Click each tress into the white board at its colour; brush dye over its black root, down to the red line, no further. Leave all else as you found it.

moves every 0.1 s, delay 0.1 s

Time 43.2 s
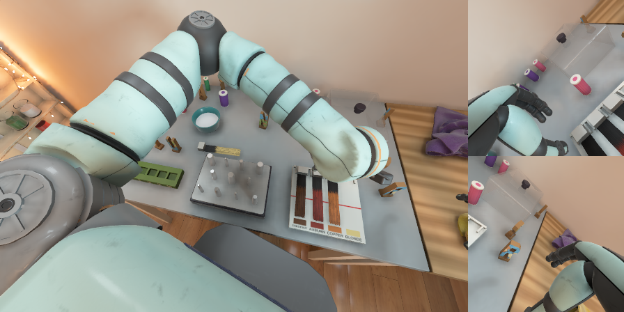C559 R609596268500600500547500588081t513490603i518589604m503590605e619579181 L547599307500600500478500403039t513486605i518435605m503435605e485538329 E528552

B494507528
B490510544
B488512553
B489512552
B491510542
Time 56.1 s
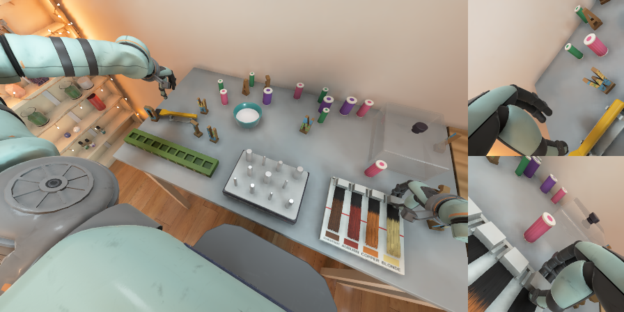C559 R606627287499600501538500593017t513524604i517554605m503554605e630547208 L436600381480598505473499404039t513486605i518435605m503435605e392527306 E528552

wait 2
Rt501511497i500493498m500497499
Rt500504499i500498499m500499499
Rt500499500i500501500m500501500
R500500499t500499500i500501500m500501500
Rt500499500i500502500m500502500
Rt500498500i500503500m500503500
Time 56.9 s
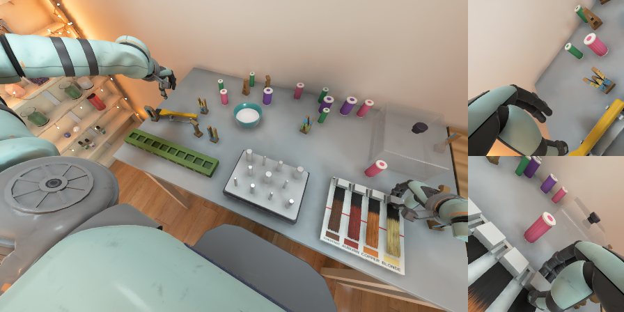C559 R606627288498600501538500593020t513522604i517555605m503555605e630547208 L437600381480598505473499404039t513486605i518435605m503435605e392527306 E528552

Rt500495500i500507500m500506500
Rt500491500i500511500m500509500
Rt500493500i500508500
Rt500496500i500504500
hold
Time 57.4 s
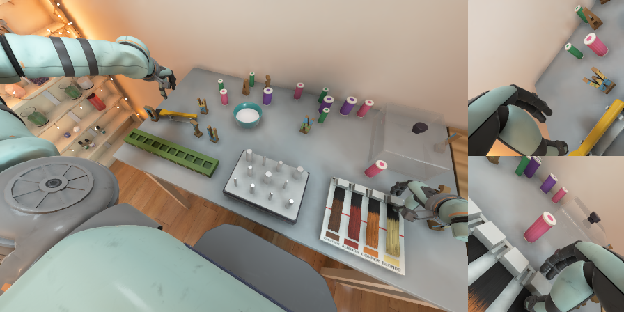C559 R606627288498600501538500593038t513514604i517565605m503564605e630547208 L436600381480598505473499404039t513486605i518435605m503435605e392527306 E528552

hold
R500497499
R499490499500501499500
R497484498500502499500
R495486494500503499500
R495491490499503499500
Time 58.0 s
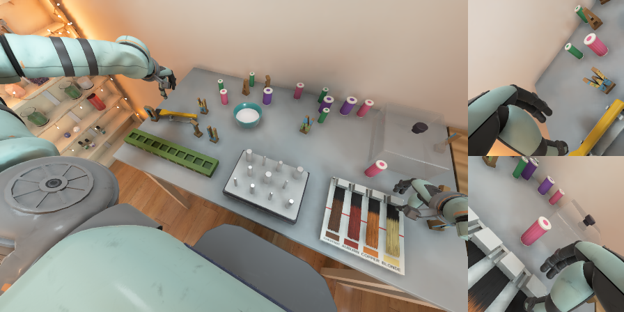C559 R606623287499600501539500592039t513514604i517565605m503565605e630546208 L436600381480598505473499404039t513486605i518435605m503435605e392527306 E528552

R495496487
R494500486
R496504490
R498507495e500503502
R499508498e500503505
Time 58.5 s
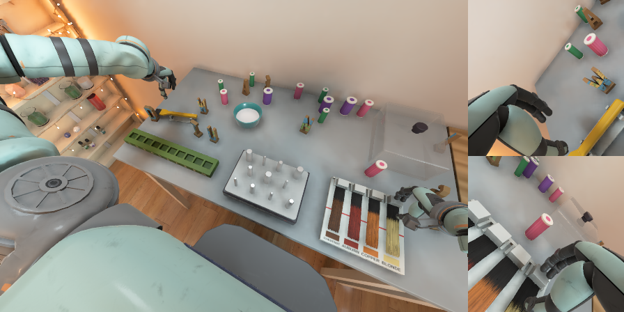C559 R603623282500600500541500591039t513514604i517565605m503565605e630545205 L437600381480598505473499404039t513486605i518435605m503435605e392527306 E528552

R500508500
R501510499m501501501
R501512499i501501501
Rm501502502
R500511498
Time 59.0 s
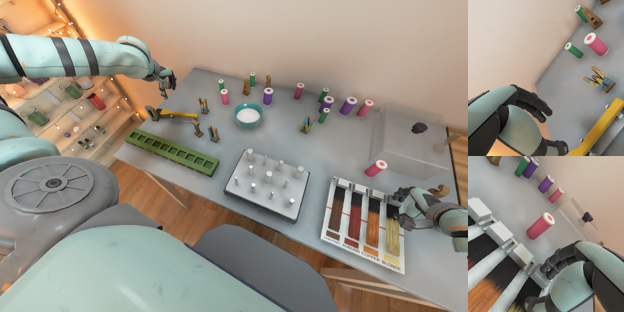C558 R604624283501600502541498591037t513514604i517563604m503563604e631546206 L437600381481598505473499404039t513486605i518435605m503435605e393527307 E528552

R500506497i501503502m500504503
R500499497
R500492498
R500487499i500502501m500503502
R499488499i500500499m500500499
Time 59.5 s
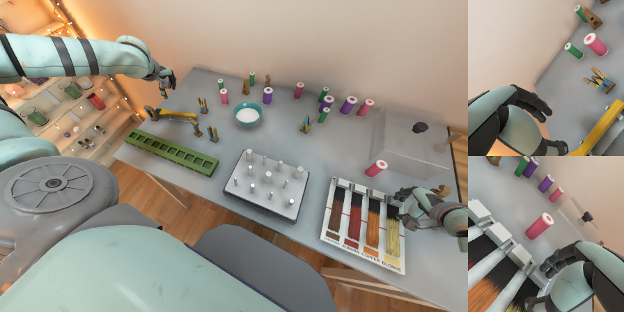C559 R603622282500600500541500591040t513514604i518566606m504566607e630544205 L437600381480598505473499404039t513486605i518435605m503435605e392527306 E528552

R499494498i500499499m500499499
Ri500499499
Rm500499499
hold
hold
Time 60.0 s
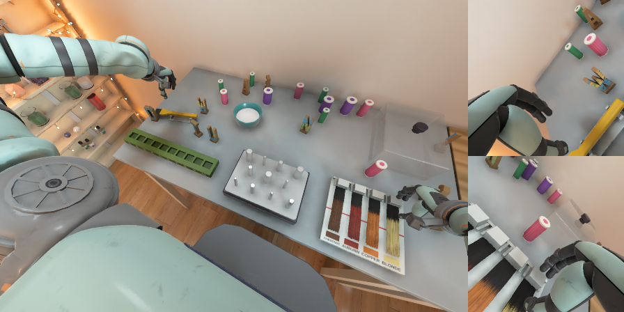C559 R603620282500600500541500591039t513514604i518565605m504565605e630543204 L436600381480598505473499404039t513486605i518435605m503435605e392527306 E528552

R500490499 L500503499t500495500i500505500m500505500
R500480499500499500500 L500508498
R501468498500498500500 L500514498t500498500i500502500m500502500
R503459497500496500500 L500518499t500495499i499503499m500501499
R516461491500493500500 L500515499t500499500i500501500m500501500
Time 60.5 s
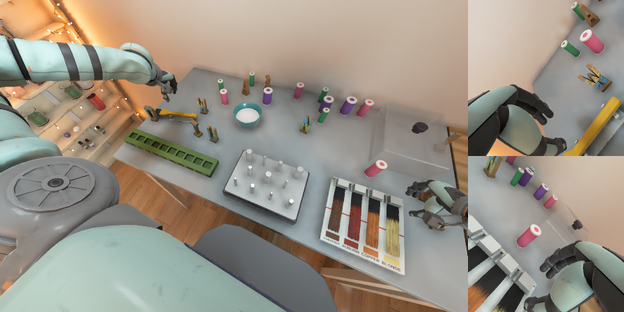C559 R604610281500600500539500592039t513514604i518565605m504565605e630538202 L437605381480598505473499404031t513483605i518439605m503439605e392528307 E528552

R530469483500491500500 L499509499t500496500i500503500m500502500
R540482477500489500500 L500504498t500492498i500506499m500504499
R544493475500488500500 Lt500501500i500499500m500499500
R544498476500488500500 Li500498500m500499500
R540499478500489500500 Li500497501
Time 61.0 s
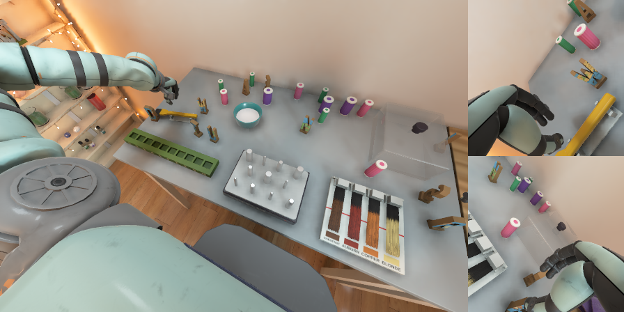C559 R622599272500600500521500598039t513514604i518565605m504565605e624526183 L437609381480598505473499404023t513478604i518442605m503441605e393531309 E528552

R530499484500492499500
R519499489500495499500
R509498494500497500500
hold
R500499499
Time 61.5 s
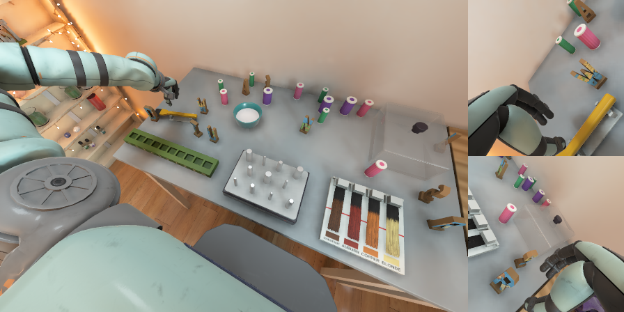C559 R634599265500600500511500599039t513514604i518565605m504565605e621524177 L437609381480598505473499404028t513481604i518440605m503440605e393531309 E528552

hold
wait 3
R498499499 L499499499
L498499500
hold
hold
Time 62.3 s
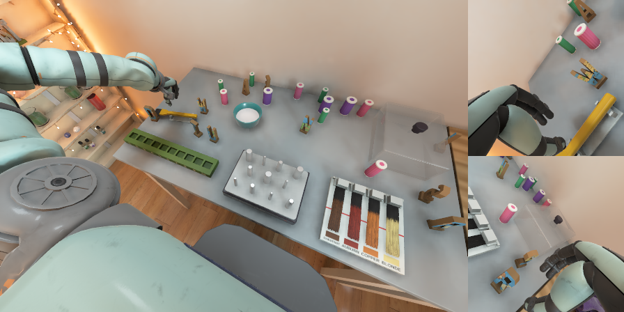C559 R634599265500600500510500599039t513514604i518565605m504565605e621524177 L436609381480598505473499404028t513481604i518440605m503440605e393531309 E528552

hold
L500504499
L500512498500501499500
L499520498500501498500
L499525499500501498500
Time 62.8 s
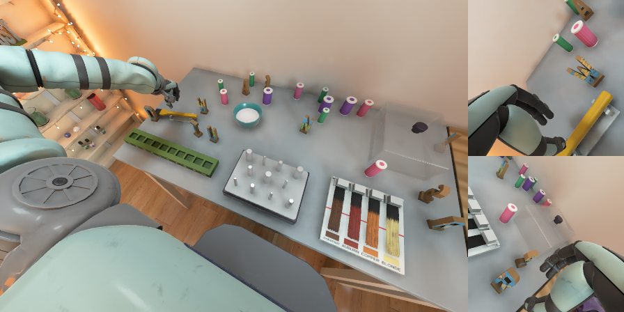C559 R634599265500600500510500599039t513514604i518565605m504565605e621524177 L436613381481598505472499404028t513481604i518440605m503440605e393532310 E528552

L499527499500501497500
L499526498501501497500
L499520498501501498500
L499513498
L499506499500500499500
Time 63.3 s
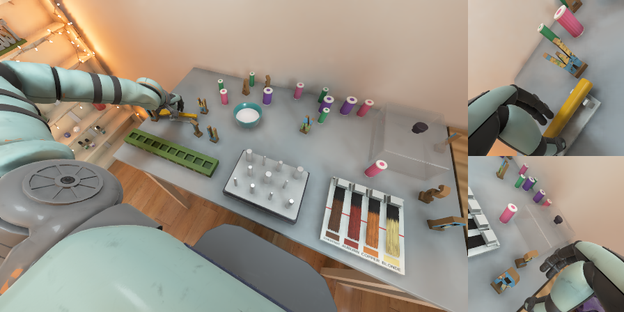C559 R634599265500600500510500599039t513514604i518565605m504565605e621524177 L436627380486599505471501404029t513481604i518440605m503440605e395538312 E528552

hold
hold
hold
L500500499500500502500
L500500500500499504500
L500500500500499503500
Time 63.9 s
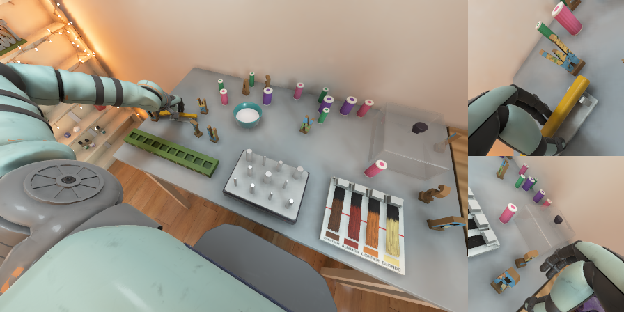C559 R634599265500600500510500599039t513514604i518565605m504565605e621524177 L436628381485599505471501404029t513481604i518440605m503440605e395540313 E528552

hold
hold
hold
L500498499t500493501i501505501m500505501
hold
Lt500492501m500505501
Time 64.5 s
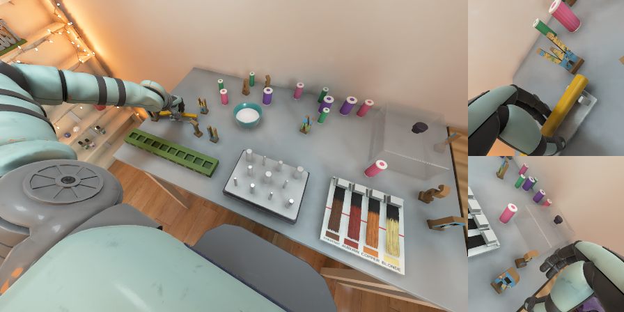C559 R634599265500600500510500599039t513514604i518565605m504565605e621524177 L436628381482598505472500404027t513481605i518441606m503441605e395540314 E528552

Lt501490500i500505500m500505501
Lt501492499i499505500m500505501
Lt501493499i499505500m500506500
Lt501490497m500507499
Lt500487497i499507499m500508498
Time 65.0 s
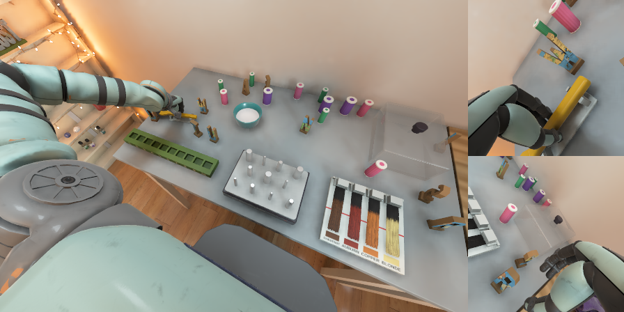C559 R634599265500600500510500599039t513514604i518565605m504565605e621524177 L436628381482598505472500404012t513472606i518447607m503448607e395540314 E528552

Lt500485496
Lt500484495
Lt499484495i500507498
hold
L499498499
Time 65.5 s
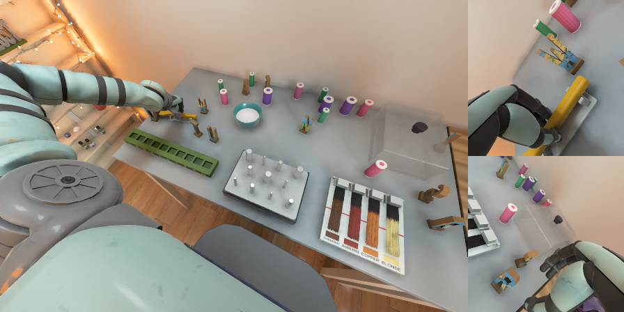C559 R634599265500600500510500599039t513514604i518565605m504565605e621524177 L436628381482598505472500404011t513471606i518447607m503448608e395540314 E528552

L499491499
L499481499
L500467499
L501456499
L505451498499501499500
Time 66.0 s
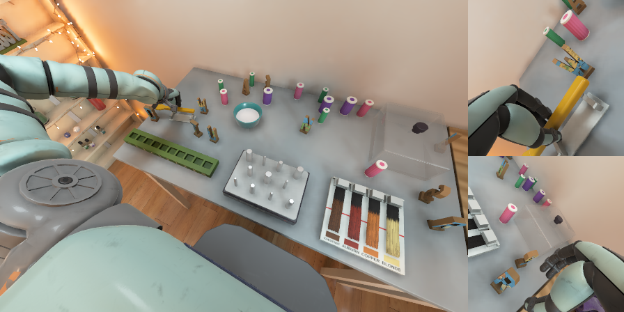C559 R634599265500600500510500599039t513514604i518565605m504565605e621524177 L436618381482598505472500404011t512471606i518447607m503448608e394536311 E528552

L511452496498503498500
L524459493496506495500
L535469490494509492500
L543480488493511490500
L547487487493512489500
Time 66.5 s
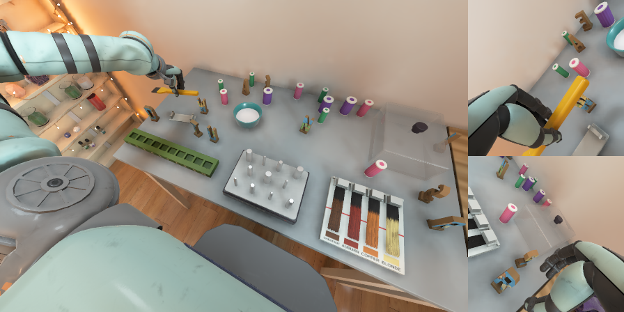C559 R634599265500600500510500599039t513514604i518565605m504565605e621524177 L449597377492600500461497408011t512471606i518447607m503448608e392528307 E528552

L547489487493512489500e511503514
L547490487493512489500e513504516
L548490486493512489500e515504517
L548490486492512489500e516508518
L548490487492512488500e517509518
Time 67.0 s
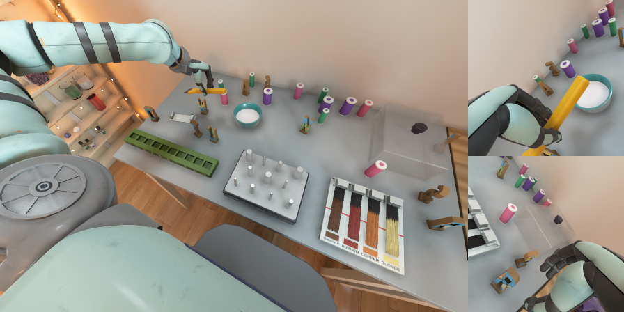C559 R634600265500600500510500599039t513514604i518565605m504565605e621524177 L476592370510599486441495420011t512471606i518447607m503448608e398529314 E528552

L547490487493512488500e519512519
L547490487493512489500e521512519
L547491487493512489500
L548492487493511489500
L546497487493511489500
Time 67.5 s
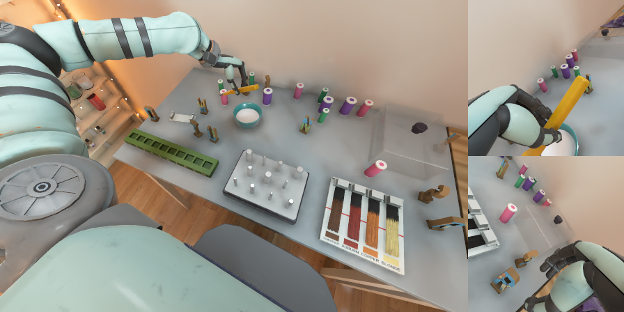C559 R634600265500600500510500599039t513514604i518565605m504565605e621524177 L503587362524592468423498436011t512471606i518447607m503448608e409535325 E528552

L536511490495509491500
L523525493496505494500
L510525496498502497500
L502518498
L499509499
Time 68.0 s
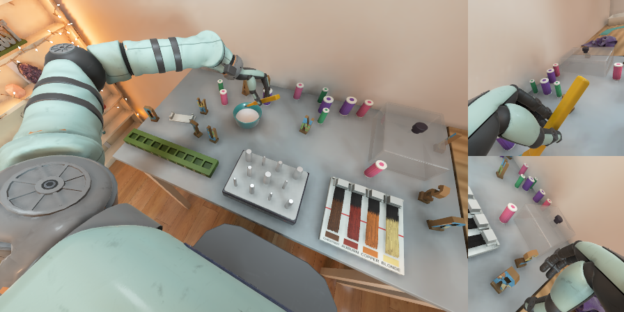C559 R634600265500600500510500599039t513514604i518565605m504565605e621524177 L517596358530586458416503445011t512471606i518447607m503448608e420547331 E528552

hold
hold
hold
L498505500
L498513501501498499500
L497522503502497499500
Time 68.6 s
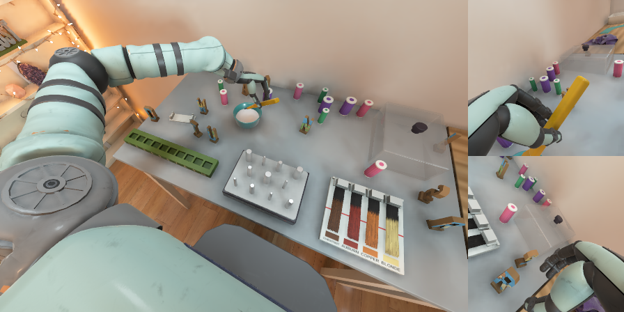C559 R634600265500600500510500599039t513514604i518565605m504565605e621524177 L517599358530586458416503445011t512471606i518447607m503448608e420549331 E528552

L497527503502497499500
L497523502501497499500
L498515500501498499500e502506500
L501507497
L503500495
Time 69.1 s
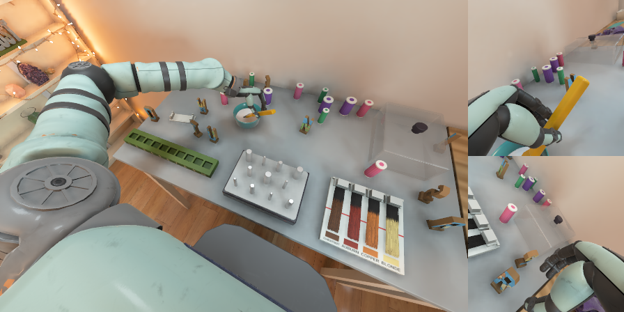C559 R634600265500600500510500599039t513514604i518565605m504565605e621524177 L516611360534586462419506441011t512471606i518447607m503448608e420555330 E528552

L504498493
L504497493
L502492495
L500485497
L499479498
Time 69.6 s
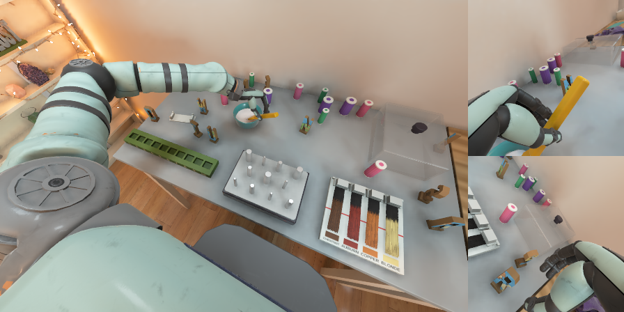C559 R634600265500600500510500599039t513514604i518565605m504565605e621524177 L518611357534586462419506441011t512471606i518447607m503448608e421554331 E528552

L499476499
L499479500
L499486500
L499492500
hold
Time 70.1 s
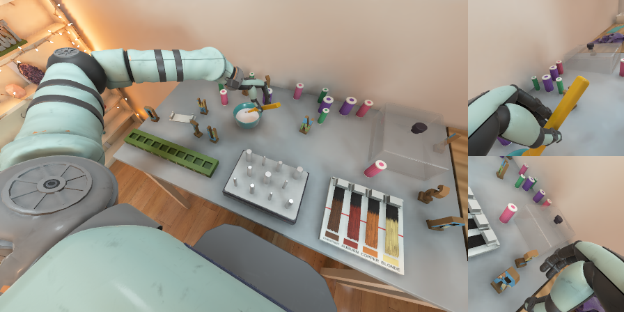C558 R634600265500600500510500599039t513514604i518565605m504565605e621524177 L518601357534586462419506441011t512471606i518447607m503448608e419548331 E528552

hold
hold
hold
hold
hold
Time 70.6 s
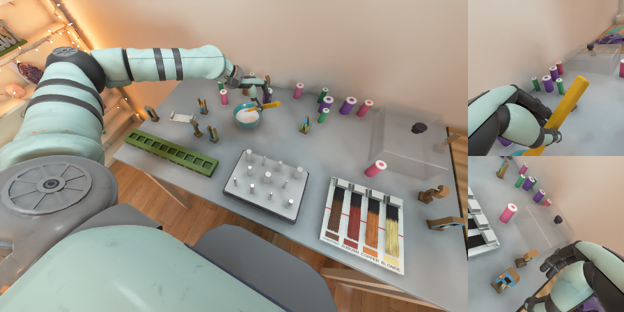C559 R634600265500600500510500599039t513514604i518565605m504565605e621524177 L518600357534586462419506441011t512471606i518447607m503448608e419548331 E528552

hold
hold
hold
hold
hold
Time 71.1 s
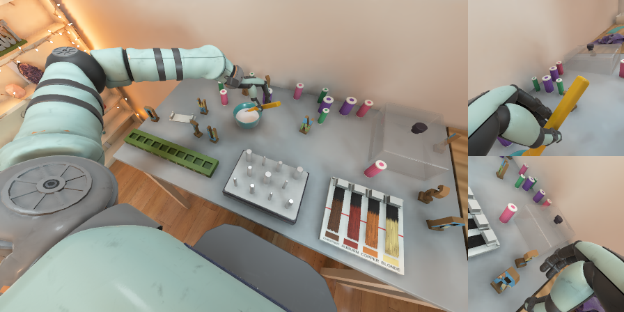C559 R634600265500600500510500599039t513514604i518565605m504565605e621524177 L518600357534586462419506441011t512471606i518447607m503448608e419548331 E528552

L499490499
L500479498
L504468494500501500500
L509461487500504500500
L519470475500508500500
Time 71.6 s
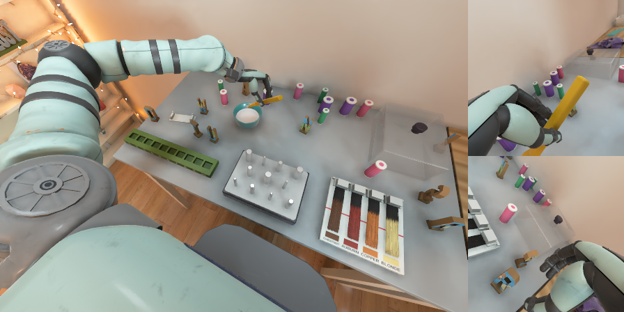C559 R634600265500600500510500599039t513514604i518565605m504565605e621524177 L519592356534586462419506442011t512471606i518447607m503448608e419544331 E528552

L529484464501512500500e520492508
L533493459501513500500e527498510
L534497458500513500500e530503510
L534499457500514500500
L533499458501514500500
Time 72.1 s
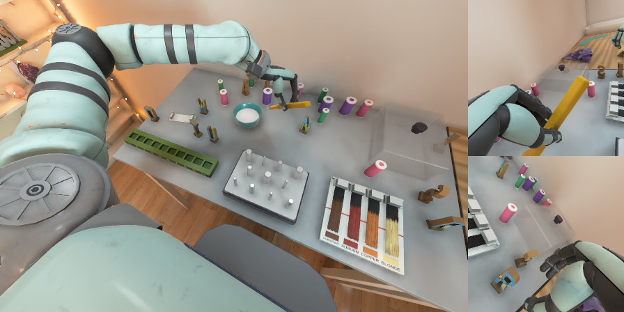C559 R634600265500600500510500599039t513514604i518565605m504565605e621524177 L532584340526587457410506457011t512471606i518447607m503448608e429541335 E528552

L533499458501514500500
L534498458501514500500
L534499457501513500500
L533499457500513499500
L533499458500514499500e546504496
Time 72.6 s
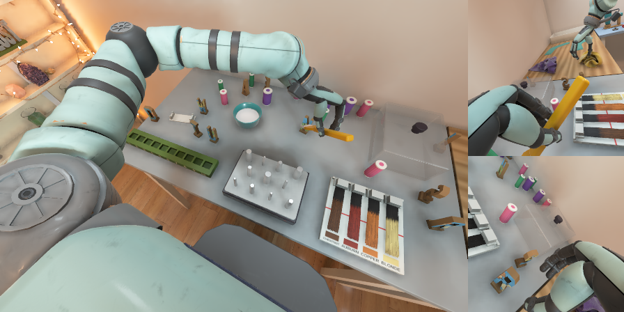C559 R634600265500600500510500599039t513514604i518565605m504565605e621524177 L551584317513588453402506483011t512471606i518447607m503448608e451543338 E528552

L533498458501514499500
L533498457501513500500
L533499458500513500500
L533498458500513499500
L533499458501513499500
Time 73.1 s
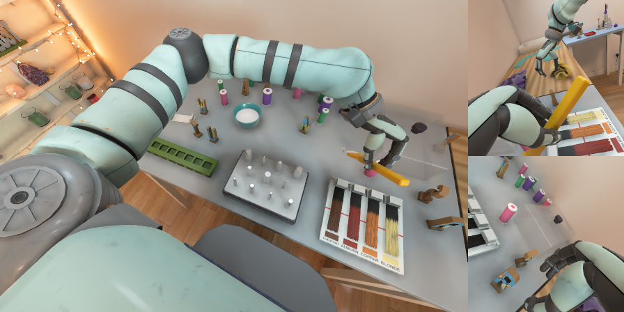C558 R634600265500600500510500599039t513514604i518565605m504565605e620524177 L569585294500588452401505509011t512471606i518447607m503448608e477546333 E528552

L532499458501513499500
L532501458501513499500
L530510461501512499500
L526521466501510499500
L516532479500506499500
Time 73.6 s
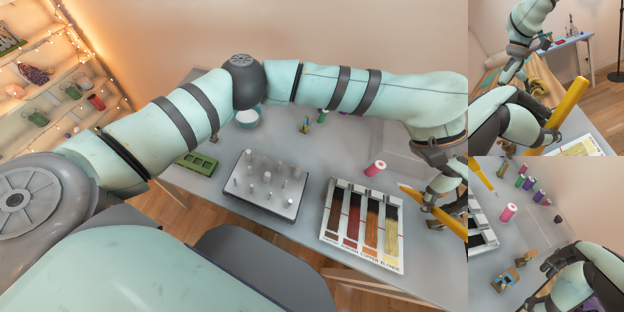C558 R633600266500600500510500599039t513514604i518565605m504565605e620524177 L589587269487588455407505536011t512471606i518447607m503448608e502551317 E528552

L505538492500502499500e509523484
L500531499e502517493
L498521501e501510496
L498510501e501504497
hold
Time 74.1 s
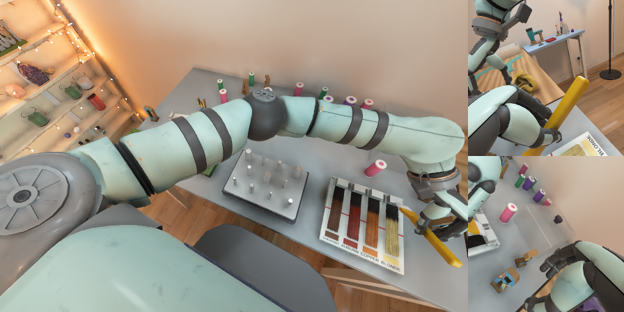C559 R633599265500600500510500599039t513514604i518565605m504565605e620523177 L594604263485589456409506542011t512471606i518447607m503448608e508560308 E528552

hold
hold
hold
hold
L498498500
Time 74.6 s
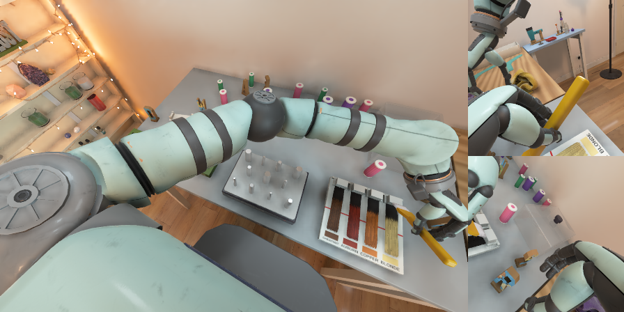C558 R633600266500600500510500599039t513514604i518565605m504565605e620524178 L594605264486589456409506541011t512471606i518447607m503448608e508560308 E528552

L497498500
hold
hold
hold
L500504500500500499500
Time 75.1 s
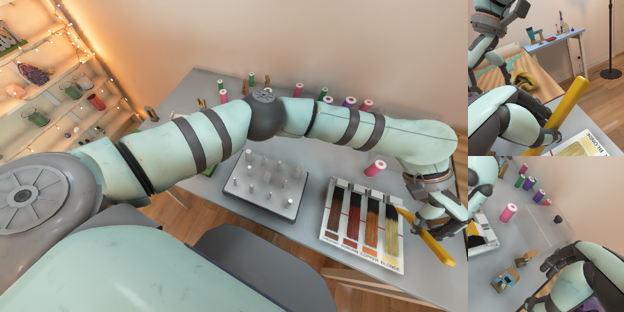C558 R633600266500600500510500599039t513514604i518565605m504565605e620524177 L593605264486589456409506541011t512471606i518447607m503448608e508560308 E528552

L501510500e503505495
L500514501e504503494
L500515502e504503494
L499510500e503501495
L497503497e502499498
